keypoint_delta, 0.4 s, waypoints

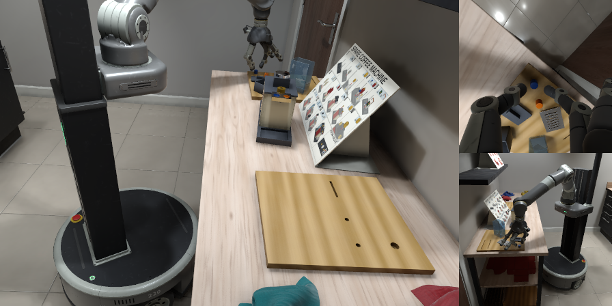R 168 470 1470, 5 100 3, 79 -6 61, 33, tips 0 -30 175, 30 125 157, 0 27 178, -30 125 157. Base. Camera 1329, 4 55 83, 100 -8 0

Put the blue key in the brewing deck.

R500517500520498515481501485t500510499i500499501m500487498r500498501 B500500500
